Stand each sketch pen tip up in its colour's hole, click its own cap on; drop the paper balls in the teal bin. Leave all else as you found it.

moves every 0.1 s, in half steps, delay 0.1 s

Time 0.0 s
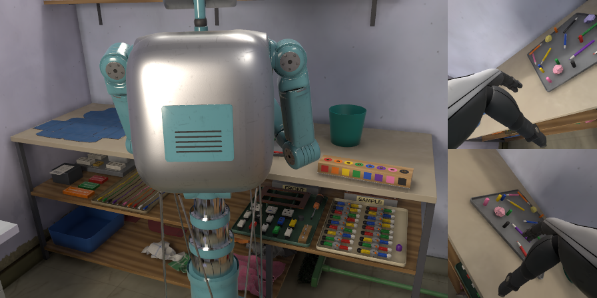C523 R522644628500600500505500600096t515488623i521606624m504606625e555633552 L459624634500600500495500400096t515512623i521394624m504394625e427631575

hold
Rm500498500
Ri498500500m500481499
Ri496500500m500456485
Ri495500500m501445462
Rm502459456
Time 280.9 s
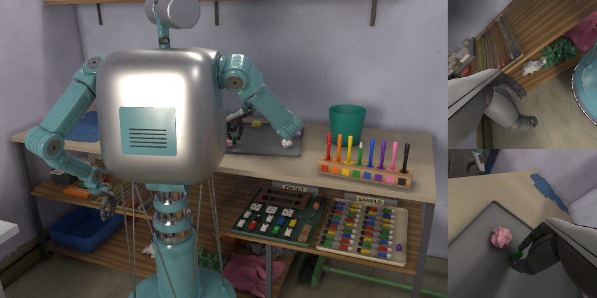C523 R504670685500600499408500539009t515531624i515565625m507543574e552632613 L370728623495597475481474405046t515484624i521423625m504423625e349623565

Rt500504500i500496500
Rt500505500i500496500
Rt500505500i501496500
Rt500501500i500499500
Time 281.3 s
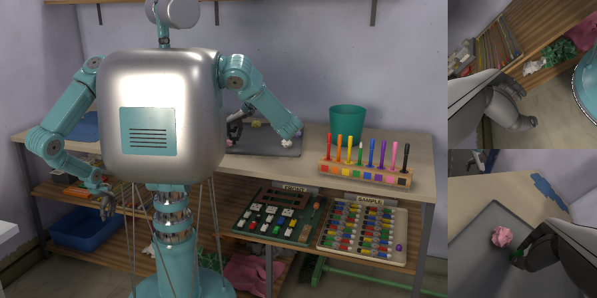C523 R504670685500600499408500539003t515535625i515561626m507543574e552632613 L370728623495597475481474405046t515484624i521423625m504423625e349623565

Rt501504498i501495498m500500499
Rt501508497i501491497m500500497
Rt501510497i502490497
Rm500500497
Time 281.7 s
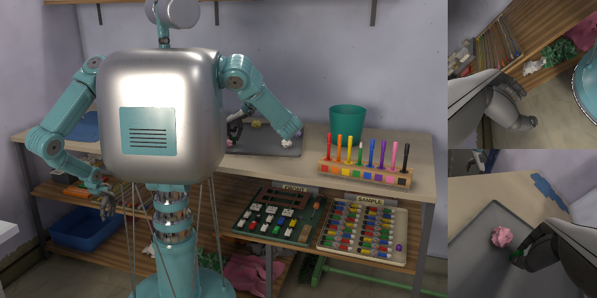C523 R504670685500600499408500539002t515535624i516560625m507544572e552632613 L370728623495597475481474405046t515484624i521423625m504423625e349623565

R500496500t500510497m500500497
R503478499i501491497m500500497
R509456496500504500500t501510497m500500497
R532442486500512500500
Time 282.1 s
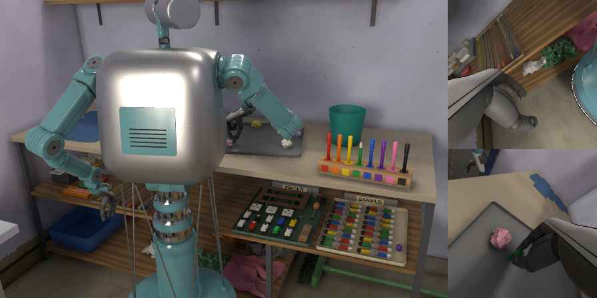C523 R505665685500600500408500540002t515535624i516560625m507544568e553631613 L370728623495597475481474405046t515484624i521423625m504423625e349623565

R555440475500522500500m500500497
R574450465500528500500
R584460461500532500500m500500497
R588468457500534500500e546466423
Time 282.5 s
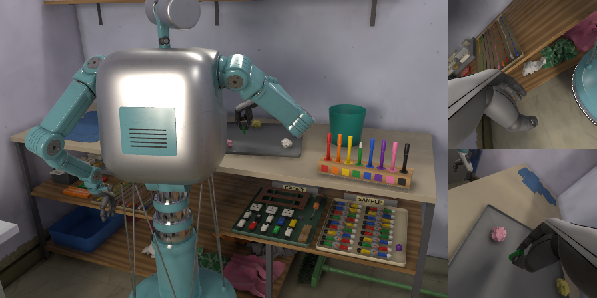C523 R517655679500600500416500554002t515535624i516560625m507544566e561627606 L370728623495597475481474405046t515484624i521423625m504423625e349623565

R589472456499534502500e541462420
R587474456497534501500m500501498e536458421
R580476459498532499500
R572480461500530500500
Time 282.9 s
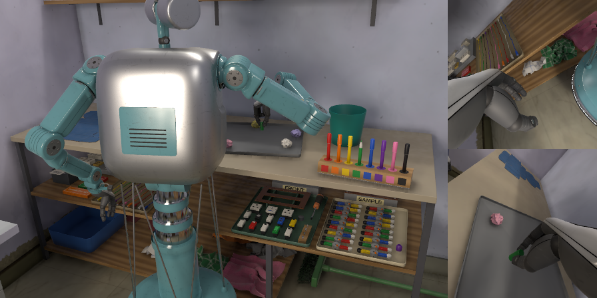C523 R536649669499600500433500574002t515535624i516560625m507544563e570618589 L370728623495597475481474405046t515484624i521423625m504423625e349623565

R566484463500528500500
R563484465498528499500
R561484464498528499500
R564482459498530499500e480514448
